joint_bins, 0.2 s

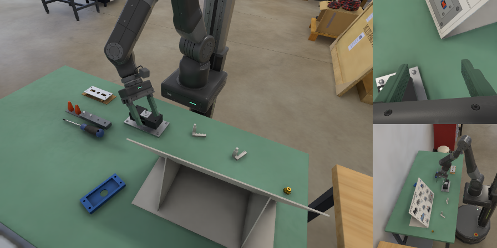R joints 14 32 105 53 49 46, 449 3 116, 24 56 -79, 97 -19 16, 71. Torso joints 506. Base. Camera 852 330 612, -64 -28 -71, -46 88 7

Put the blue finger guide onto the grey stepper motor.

110 138 100 88 138 139 177 128 128 128 128
